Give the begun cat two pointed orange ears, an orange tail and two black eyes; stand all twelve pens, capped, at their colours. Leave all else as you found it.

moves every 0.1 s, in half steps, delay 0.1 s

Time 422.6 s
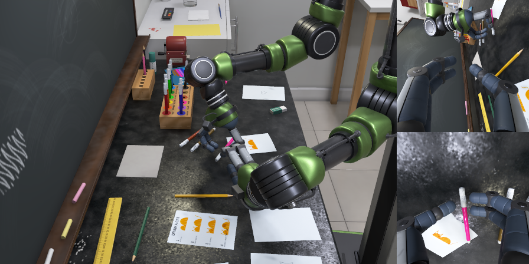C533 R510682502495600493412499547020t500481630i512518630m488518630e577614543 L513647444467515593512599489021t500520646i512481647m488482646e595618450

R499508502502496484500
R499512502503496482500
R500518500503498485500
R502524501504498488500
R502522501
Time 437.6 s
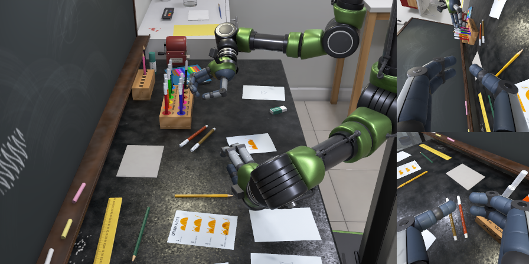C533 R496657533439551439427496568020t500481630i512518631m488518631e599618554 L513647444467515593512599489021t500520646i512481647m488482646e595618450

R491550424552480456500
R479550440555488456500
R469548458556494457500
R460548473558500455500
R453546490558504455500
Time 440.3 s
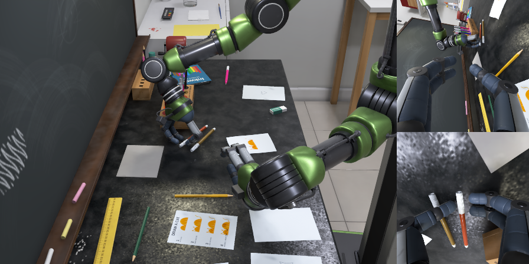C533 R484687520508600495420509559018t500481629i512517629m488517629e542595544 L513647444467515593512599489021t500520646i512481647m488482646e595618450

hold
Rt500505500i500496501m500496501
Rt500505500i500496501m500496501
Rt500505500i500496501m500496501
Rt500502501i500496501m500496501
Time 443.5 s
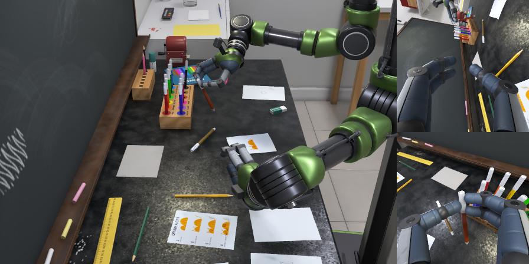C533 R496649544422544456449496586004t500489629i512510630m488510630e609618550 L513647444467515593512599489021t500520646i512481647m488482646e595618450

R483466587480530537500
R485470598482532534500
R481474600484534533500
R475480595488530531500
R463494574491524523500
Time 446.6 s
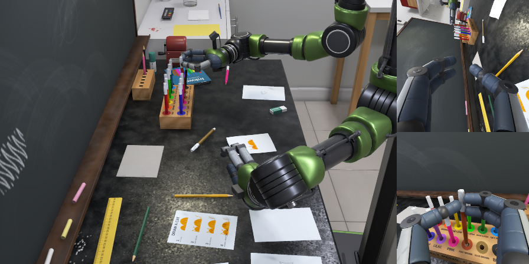C533 R481645573402506479479500598003t500489630i512509630m488510630e601618555 L513647444467515593512599489021t500520646i512481647m488482646e595618450

hold
hold
R503498500502500504500
R504498498501500508500
R504500498501500508500
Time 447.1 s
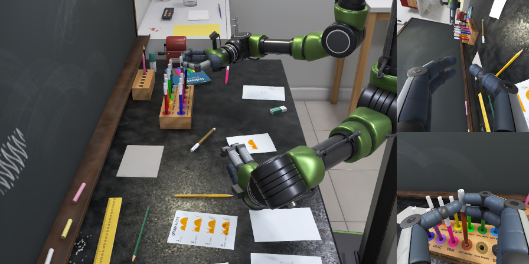C533 R482645573402504480479499598003t500490629i512509630m488510630e601618555 L513647444467515593512599489021t500520646i512481647m488482646e595618450

R506500499500500507500
R503500500
R503500500500500503500
R502502501
R502504501
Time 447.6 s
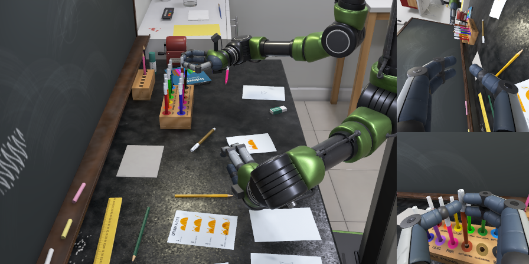C533 R482645572402501480480498598003t500490629i512509630m488510630e601618555 L513647444467515593512599489021t500520646i512481647m488482646e595618450

R502504501
R501506498
R501506498
R503506500
hold
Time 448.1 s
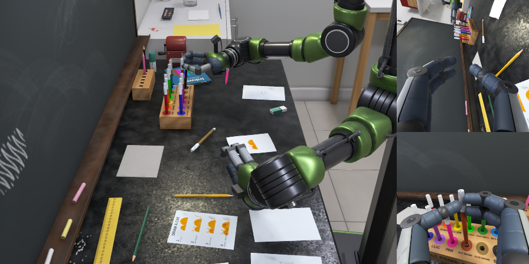C533 R482647572402500480480498598003t500490629i512509630m488510630e600618555 L513647444467515593512599489021t500520646i512481647m488482646e595618450

hold
hold
R506500502499500504500
R512500501498500509500
R516502502498500513500
R519502504497500515500
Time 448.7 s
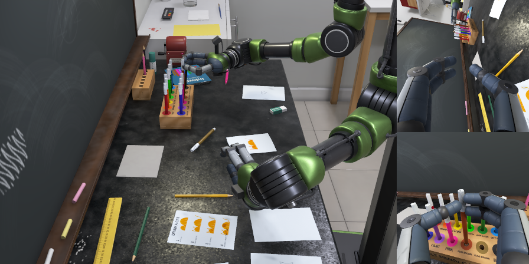C533 R483647573402498479480498598003t500490629i512509630m488510630e600618555 L513647444467515593512599489021t500520646i512481647m488482646e595618450

R519504504494500518500
R519504504496500519500
R519504504496500519500
R519502504497500518500
R518502503497500515500
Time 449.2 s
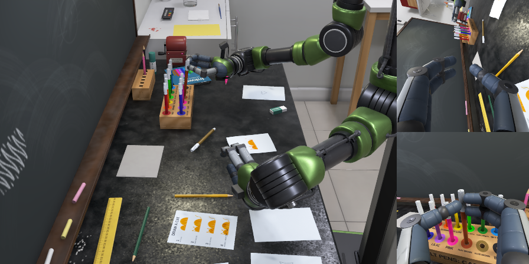C533 R487648573403485480480498598003t500490629i512509630m488510630e599618556 L513647444467515593512599489021t500520646i512481647m488482646e595618450

R515502503498500513500
R507502500498500509500
R500502500
R494502498
R494504498
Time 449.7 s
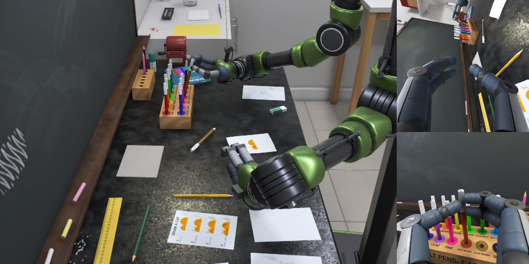C533 R489648574405476480480498598003t500490629i512509630m488510630e598618557 L513647444467515593512599489021t500520646i512481647m488482646e595618450

R497504498
R500506500
R503506500
R503506500
hold
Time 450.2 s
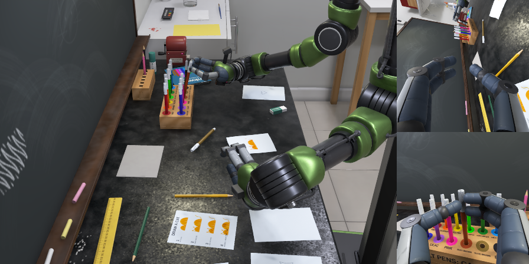C533 R488650574405476480480498598003t500490629i512510630m488510630e596618558 L513647444467515593512599489021t500520646i512481647m488482646e595618450

R500502500
hold
hold
hold
R498498499501500496500
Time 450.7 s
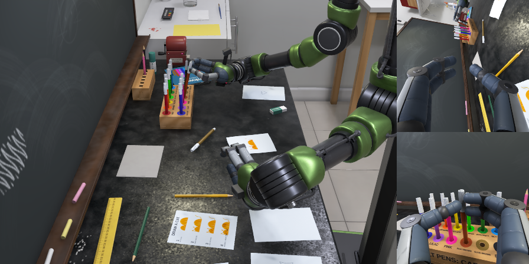C533 R488650574405476480480498598003t500490629i512510630m488510630e596618559 L513647444467515593512599489021t500520646i512481647m488482646e595618450

R496498499502500491500
R492498497501500488500
R492498497502500487500
R491498498502500487500
R491498498502500487500
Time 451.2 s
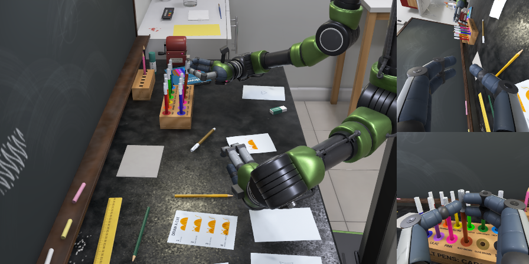C533 R486651573403484480480499598003t500490629i512510630m488510630e597618557 L513647444467515593512599489021t500520646i512481647m488482646e595618450

R490498497502500487500
R490500497505500486500
R490500497505500486500
R490504497502500487500
R491512496501500488500
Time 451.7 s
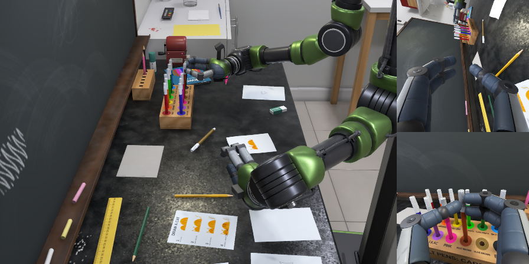C533 R483651573402494480480498598003t500490629i512510630m488510630e598618556 L513647444467515593512599489021t500520646i512481647m488482646e595618450

R492520497503500490500
R496520499
R497514500501500496500
hold
hold
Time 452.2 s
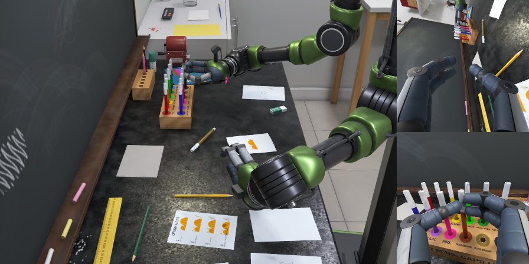C533 R482655573402501480480499598003t500490629i512510630m488510630e597618557 L513647444467515593512599489021t500520646i512481647m488482646e595618450

hold
Rt500502499i500499499
Rt500501500i500499500m500499500
Rt500499500i500501500m500501500
R503500500t500498500i500502500m500502500
Rt500496500i500504500m500504500
Rt500495500i500505500m500505500
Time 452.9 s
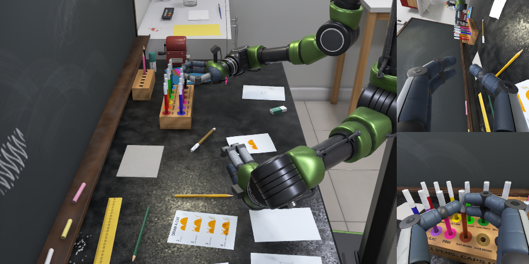C533 R482655572402501479479499598005t500489629i512511630m488511630e597618557 L513647444467515593512599489021t500520646i512481647m488482646e595618450

Rt500493500i500506500m500506500
hold
hold
hold
hold
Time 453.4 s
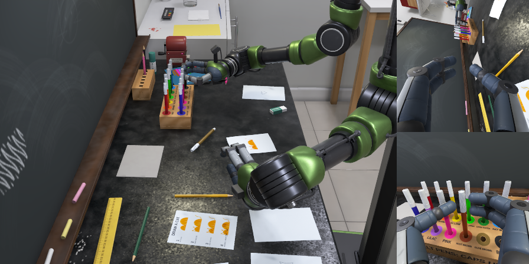C533 R482655572402501480479499598019t500481629i512517630m488517630e597618557 L513647444467515593512599489021t500520646i512481647m488482646e595618450

Rm500501500
R500494500
R503476500
R507460498501500498500
R532460491506496485500
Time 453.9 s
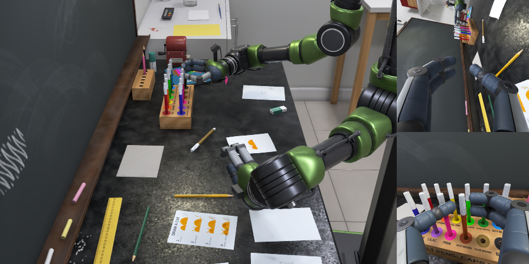C533 R482653572402501479479499598019t500481629i512517630m488518630e598618557 L513647444467515593512599489021t500520646i512481647m488482646e595618450

R557476480510492470500
R572504456516484455500
R571530430519476447500
R557544415524468443500
R545548412527466443500
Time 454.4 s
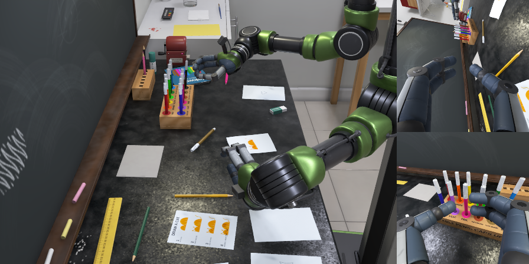C533 R494653563409530471468496595019t500481629i512517630m488518630e608618550 L513647444467515593512599489021t500520646i512481647m488482646e595618450

R537548426531468441500
R533550438535474442500
R519548434537472446500
R503546415539468450500
R486542398540462452500
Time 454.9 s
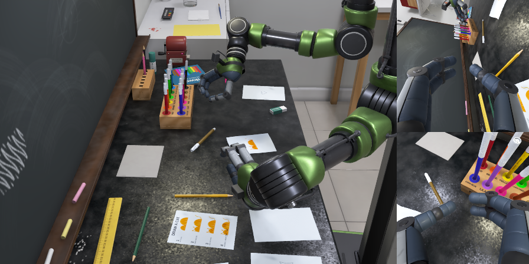C533 R501665547440573467445492583019t500481629i512517630m488518630e608618551 L513647444467515593512599489021t500520646i512481647m488482646e595618450

R474540387542462454500
R465536382543462455500
R462534383545466456500
R464534397540470460500
R473532418532476464500
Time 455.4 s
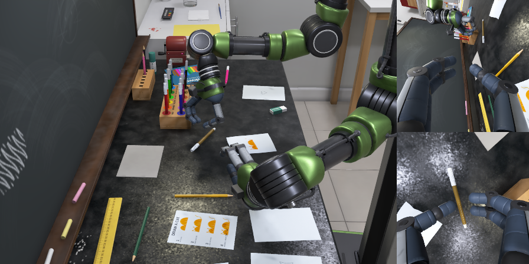C533 R495675522478596484422492562019t500481629i512517630m488518630e583616552 L513647444467515593513599488021t500520646i512481647m488482646e595618450

R484532451520484473500
R492532477511490478500
R499524494505494486500
hold
hold
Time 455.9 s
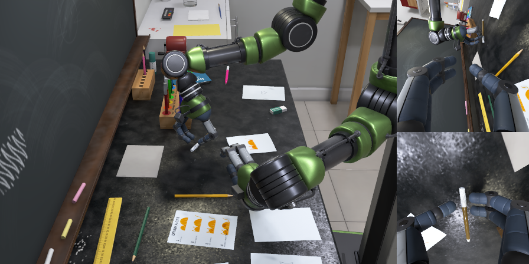C533 R493682514497600496415500552019t500481629i512517630m488518630e562608544 L513647444467515593512599489021t500520646i512481647m488482646e595618450

hold
R500502503498500496500
R500506503497498490500
R498508503499498487500
R499510502499496487500
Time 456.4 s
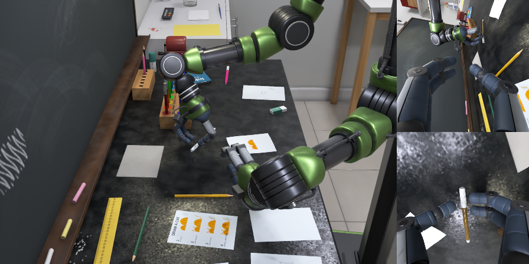C533 R493683514501600495414504552019t500481629i512517630m488518630e560607543 L513647444467515593512599489021t500520646i512481647m488482646e595618450

R499518502499498487500
R502524501500498490500
R502520501
R502514501
Ri500501501m500500501
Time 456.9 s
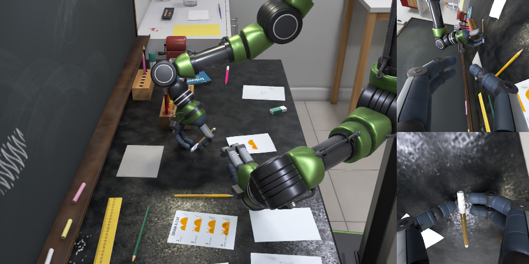C533 R492687514509600495414510550019t500481629i512517629m488517629e551602542 L513647444467515593512599489021t500520646i512481647m488482646e595618450

Ri500502502m500501502
hold
Ri500503503m500502503
hold
Rt500504500i500499502m500498502
Rt500505500i500497501m500497501
Ri500496501m500496501
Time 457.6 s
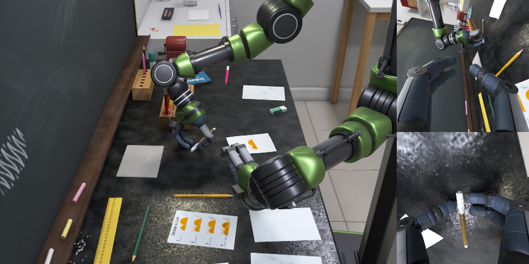C533 R492687514508600495414509551016t500483629i512515630m488516630e551601542 L513647444467515593512599489021t500520646i512481647m488482646e595618450

Rt500505500i500496501m500496501
Rt500505500i500496501m500496501
Ri500496501m500496501
Rt500499500i500496501m500496501
Rt500501499i500501500m500501500
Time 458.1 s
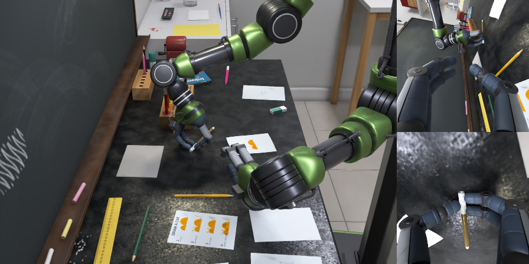C533 R492687514508600495414510550005t500488629i512510630m488511630e551601542 L513647444467515593512599489021t500520646i512481647m488482646e595618450

Rt500503498i500500499m500500499
hold
Ri500499500m500499500
hold
hold
R504494501498502503500
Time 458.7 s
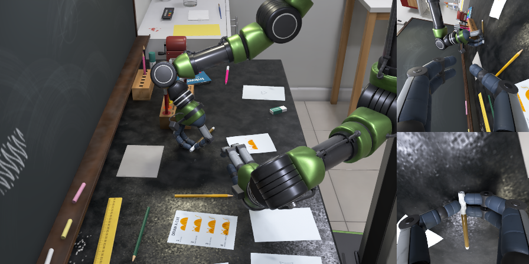C533 R492687514508600495414510550005t500489628i512510629m488511629e551601542 L513647444467515593512599489021t500520646i512481647m488482646e595618450

R506480502497504510500
R506458502496508519500
R506432502493512527500
R507410510487518538500i500498499m500498499
R507398520482522544500
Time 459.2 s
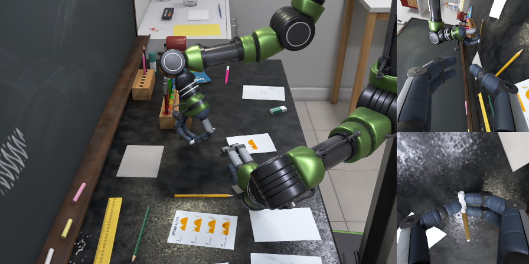C533 R492679514496600492416501555004t500489628i512511630m488511630e561608544 L513647444467515593512599489021t500520646i512481647m488482646e595618450

R506402542475526548500t500501500
R504414562466528550500
R500430582460530548500m500498499
R499440593458530546500i500498499
R497442599458532546500t500502499
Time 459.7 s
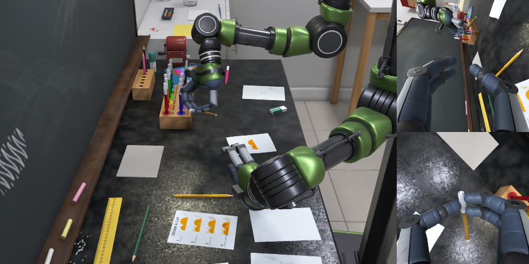C533 R492660525458587475432488572004t500489629i512510630m488510630e587617552 L513647444467515593512599489021t500520646i512481647m488482646e595618450

R497442602462534549500
R498442605465536548500
R496442604467536548500
R492438596469536552500i500498499
R485434588471536553500
